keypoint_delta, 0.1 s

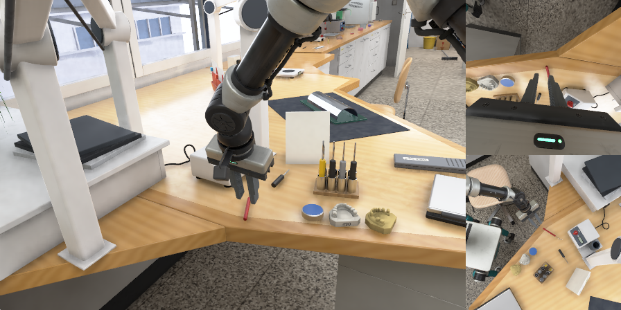R 5 414 676, 8 90 43, -88 -14 46, 26. Camera 510, -3 42 91, 100 7 0

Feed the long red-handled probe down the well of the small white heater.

R496536542504487528494498503
